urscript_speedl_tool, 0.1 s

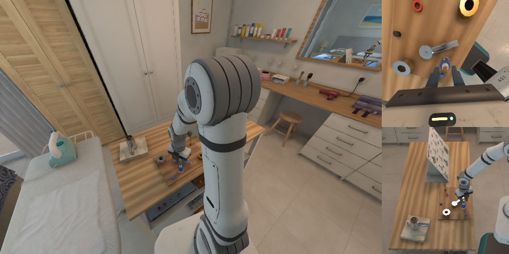R -58 592 413, 0 100 -1, 88 -1 -47, 30. Base. Camera 683, 0 64 77, 100 0 0

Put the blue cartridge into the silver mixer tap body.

speedl(in_tool([0.001, -0.001, 0.015, 0.00, 0.00, 0.00]), a=5)
rq_move(184)
set_base([0.000, 0.000, 0.00])
